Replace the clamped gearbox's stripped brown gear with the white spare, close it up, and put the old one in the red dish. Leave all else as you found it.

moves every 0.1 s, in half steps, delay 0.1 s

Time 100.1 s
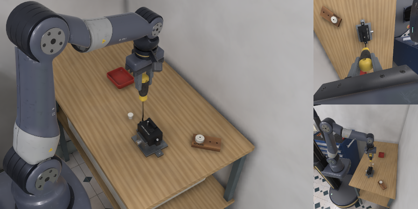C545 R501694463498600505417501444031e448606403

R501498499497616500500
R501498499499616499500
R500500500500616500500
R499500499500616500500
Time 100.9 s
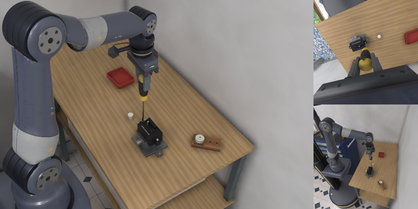C545 R501694463505600501460501592031e446605403

R501500499500616500500
R499498499500618500500
R499498499500618500500
R500498497500616500500
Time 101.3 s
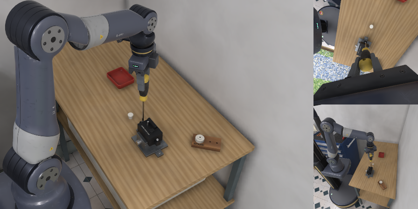C545 R501694463504600497544501590031e447606405

R500500497499618501500
R500500497499616501500
R500500500499608499500
R500506500499568499500
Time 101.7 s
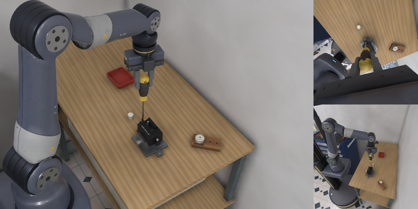C545 R501694463500600495597501525031e449606406

R500512497500516500500
R500510497501456501500
R500506497503408500500
R500506500501388499500
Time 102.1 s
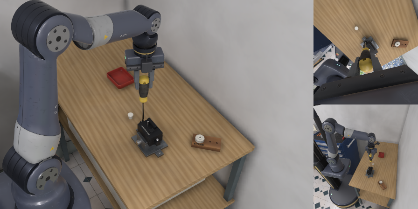C545 R501695463500600495596501528031e449607407

R500506500501384499500
R500506500501382499500
R501506499503382500500
R503506500501380501500
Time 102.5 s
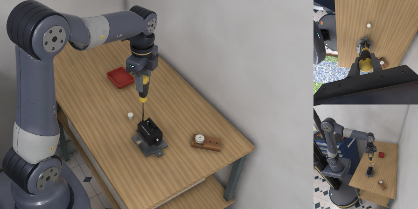C545 R501695463504600497541501591031e448606405

R501506501500382500500
R500506500501380499500
R500506500503378500500
R500506500503380500500
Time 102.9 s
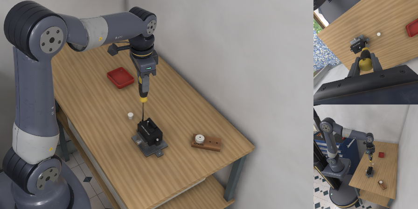C545 R501695463504600501447501585031e447606404

R500506500503380500500
R500506500503380500500
R500506500503382500500
R500506500503380500500
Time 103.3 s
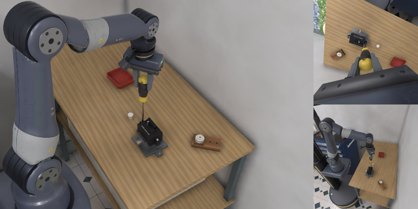C545 R501695463502600504403501525031e447605403

R500506500503380500500
R500506500503380500500
R500506500503382500500
R500506500503380500500
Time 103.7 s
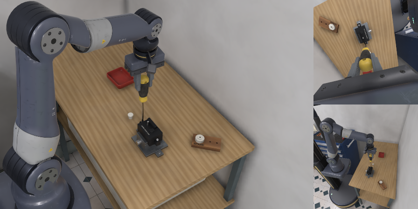C545 R501695463498600504419500442031e448606404

R500506500503380500500
R500506500503382500500
R499506499503390500500
R499506499503428500500
